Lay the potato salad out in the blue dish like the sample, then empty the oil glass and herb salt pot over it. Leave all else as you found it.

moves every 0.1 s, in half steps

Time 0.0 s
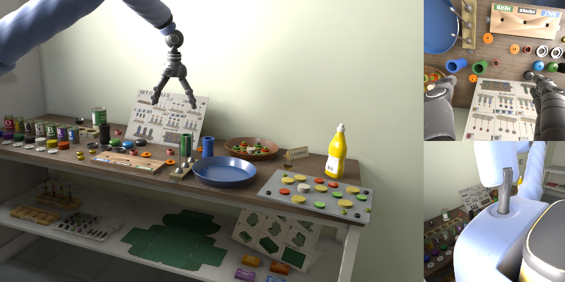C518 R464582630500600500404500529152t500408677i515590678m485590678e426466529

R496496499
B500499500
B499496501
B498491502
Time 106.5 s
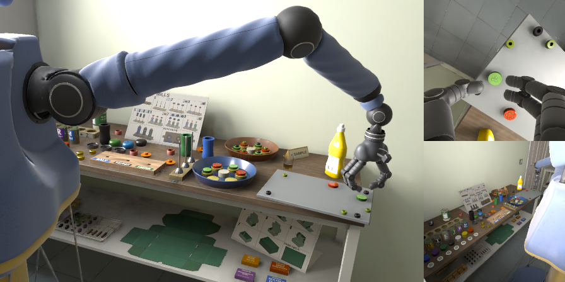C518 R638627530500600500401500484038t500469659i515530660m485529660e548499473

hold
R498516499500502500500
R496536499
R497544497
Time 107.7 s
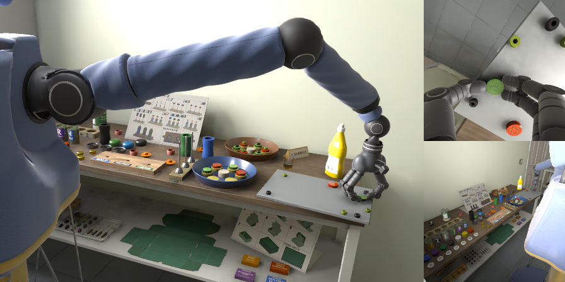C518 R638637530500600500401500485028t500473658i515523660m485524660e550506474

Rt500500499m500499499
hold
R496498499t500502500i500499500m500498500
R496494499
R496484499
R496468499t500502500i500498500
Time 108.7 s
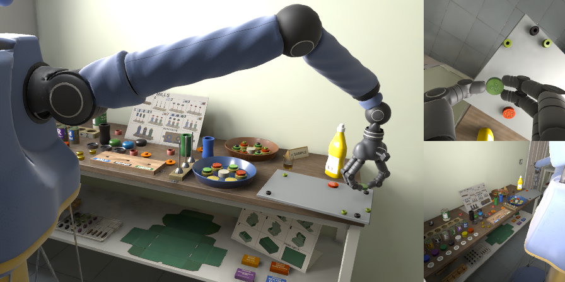C518 R635625531500600500401500485027t500473659i515522660m485523660e547497471

R408462519
R395480521
R390492522
R392496524
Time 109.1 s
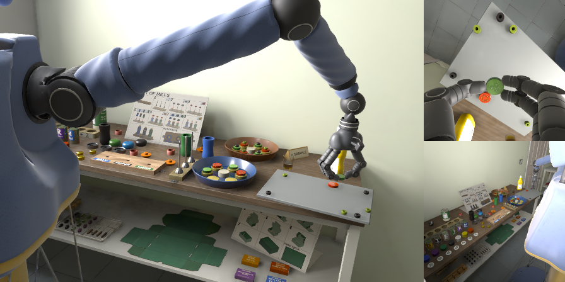C518 R615620536501600500401501485027t500473659i515522660m485523660e542488462

R392498524
R390498524
R390496524
R390496522
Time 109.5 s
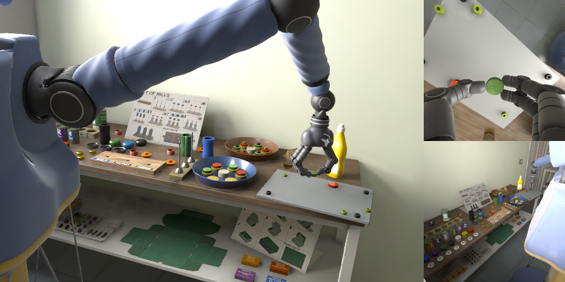C518 R592620541501600500401501485027t500473659i515522660m485523660e539484456

R392498522e496496492
R392498522
R392496524
R392496524
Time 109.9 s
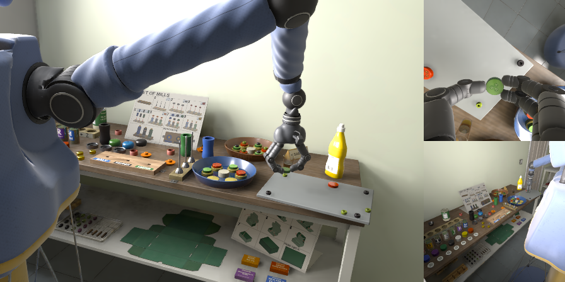C518 R569620546501600500401501485027t500473659i515522660m485523660e538482454

R392498522
R392498522
R392498524
R392500522
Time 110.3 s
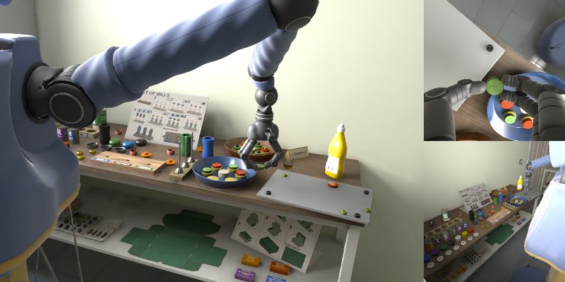C518 R547620552501600500401501485027t500473659i515522660m485523660e539484455

R398506522
R408510519499498502500
R433518514
R456522507
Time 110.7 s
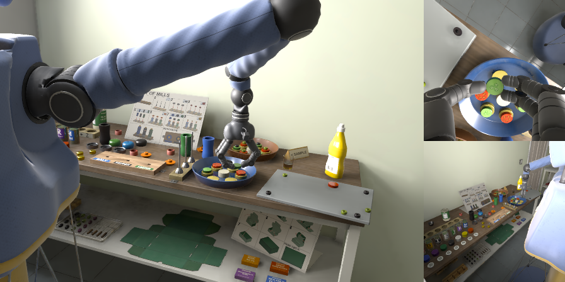C518 R528623556501600500401501484027t500473659i515522660m485523660e542489459

R478516503
R489506501501500503500
hold
hold
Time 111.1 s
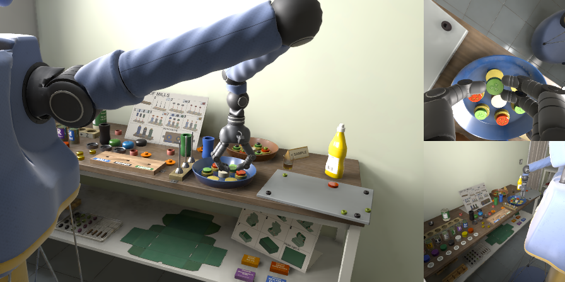C518 R526626556500600500401500484027t500473659i515522660m485523660e543492460

hold
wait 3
R500498500
hold
hold
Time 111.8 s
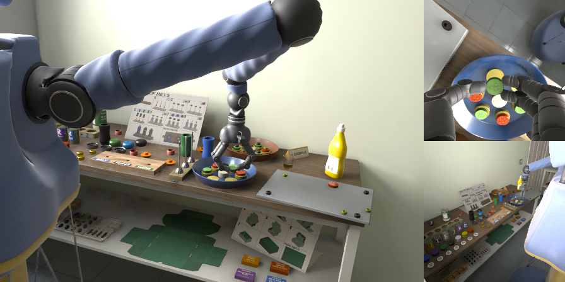C518 R526626557499600500401499484027t500473659i515522660m485523660e543492460

hold
R497512497501500498500
R496528499
R498536499
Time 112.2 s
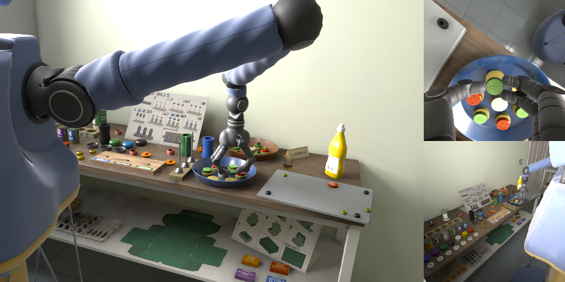C518 R526630557500600500401500484027t500473659i515522660m485523660e544494461

R498534499
R499524497
R497512497
R496504499t500501500i500499500m500499500
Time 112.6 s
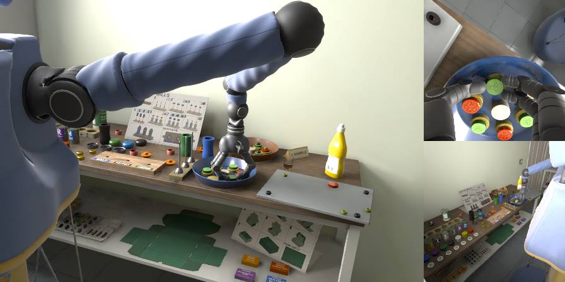C518 R526635556500600500401500484027t500473659i515522660m485523660e546498463

Rt500499500i500501500m500501500
Rt500498500i500502500m500502500
R498498499t500497500i500503500m500504500
Ri500503500m500503500
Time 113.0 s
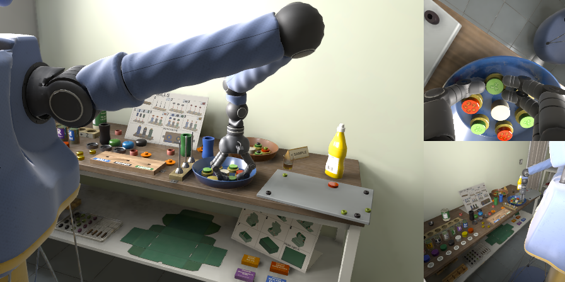C518 R526635557500600500401500484032t500471659i515525660m485526660e546498463

Rt500499500i500503500
R498494499m500501500
R498482499t500501500
R498468499500502500500
R499448497500504500500e485464489
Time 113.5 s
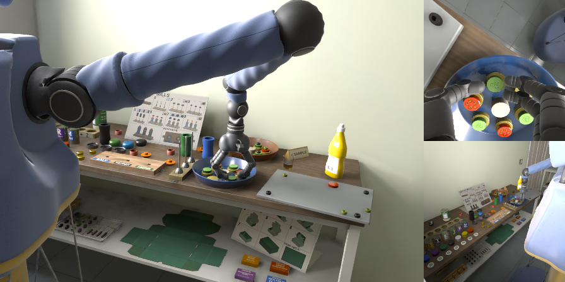C518 R526633557500600500401500484034t500471659i515527660m485527660e545496462

R508434496500508500500t500497500i500504500m500504500
R541438496501512498500
R578454498500514500500m500503500
R602476497500516500500
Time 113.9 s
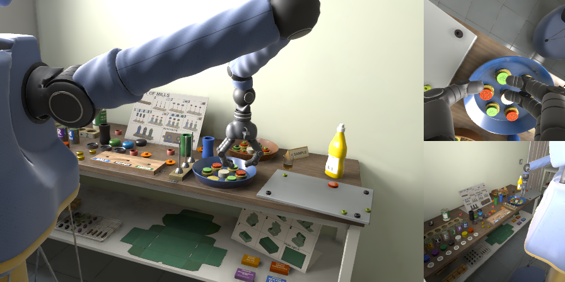C518 R534621556500600500400500492040t500469659i515530661m485531660e541488458

R610488497500516500500
R611496495500514500500
R610496497501514498500
R610496497499514497500
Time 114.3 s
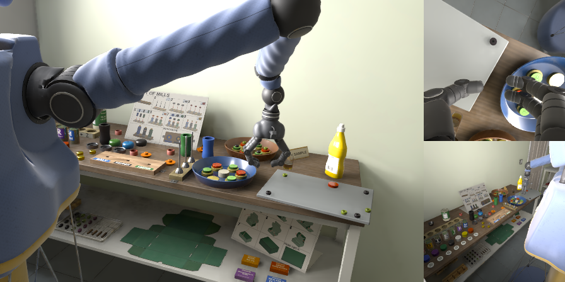C518 R558620556499600500400499503040t500468659i515531661m485531660e541487457

R611498495499514497500
R611498495501514498500
R609498495501514496500
R611496495501514496500
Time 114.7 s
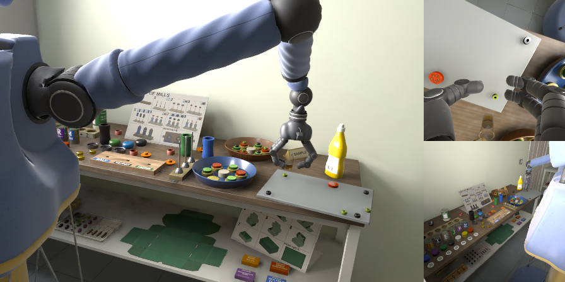C518 R582620555499600500401499513040t500468659i515531661m485531660e543491461

R611498495499514497500
R611498495499514497500
R608502497501514498500e518534548
R600510496501514498500
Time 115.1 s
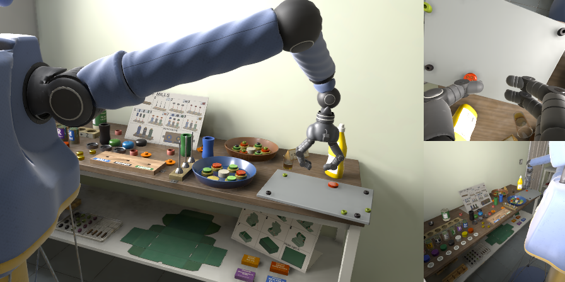C518 R606621554499600500403499523040t500468659i515531661m485531660e546496469

R592518496499514496500
R564526495499512496500
R537530497501510498500
R515520499
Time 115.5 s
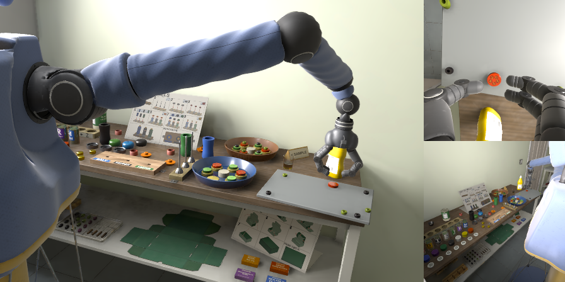C518 R621626554499600500405499532040t500468659i515531661m485531660e549503476

R503508499
hold
hold
R496496499501500498500
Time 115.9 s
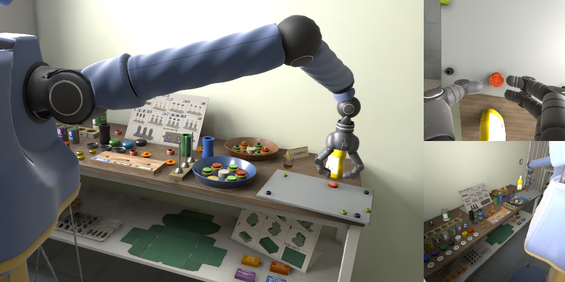C518 R621627554500600500405500532040t500468659i515531661m485531660e549504476

hold
hold
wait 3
R495496496
hold
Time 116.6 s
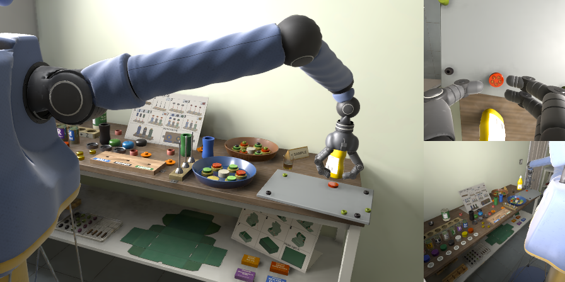C518 R621628554500600500405500533040t500468659i515531661m485531660e549504476

hold
hold
R496514499
R496534501
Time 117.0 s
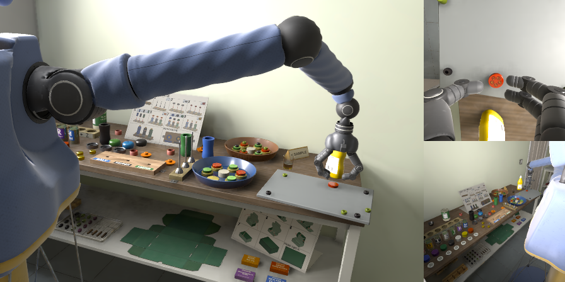C518 R621630554500600500405500532040t500468659i515531661m485531660e549505476

R496542501
R496536501
R494520498
R496506499t500506500i500495500m500495500
